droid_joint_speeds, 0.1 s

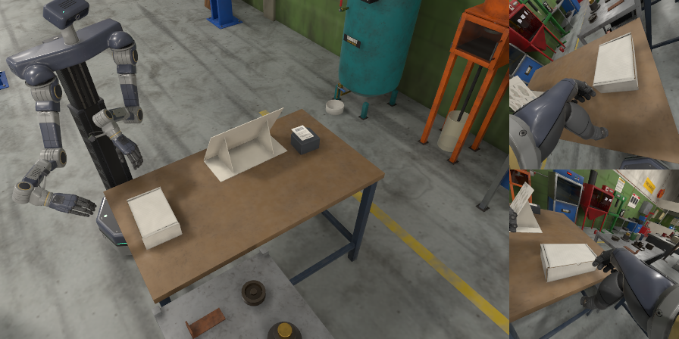R joints 48 41 -4 61 63 -95 -55, 527 -395 991, 12 46 -88, 86 40 33, 70, tips 15 5 124, 21 89 125, 4 89 125, -12 90 122, -27 90 109. L joints -50 32 -5 88 -29 -98 55, 433 -116 985, 1 -5 -100, -99 -17 0, 73, tips 15 -3 125, 21 -91 125, 4 -91 125, -13 -92 121, -27 -90 109. Torso joints 672. Base. Camera 1780 -669 2186, -50 52 -69, 75 66 -4

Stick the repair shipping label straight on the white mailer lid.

[0.00, 0.00, 0.00, -0.01, 0.00, 0.00, -0.01, 0.27, 0.000, 0.000, 0.000, 0.000, 0.000, 0.000, 0.000, 0.000, 0.000, 0.000, 0.000, 0.000, 0.000, 0.000, 0.000, 0.00, 0.01, 0.00, -0.01, 0.00, 0.00, 0.00, 0.23, 0.000, 0.000, 0.000, 0.000, 0.000, 0.000, 0.000, 0.000, 0.000, 0.000, 0.000, 0.000, 0.000, 0.000, 0.000, 0.000, 0.043, 0.261, -0.03]
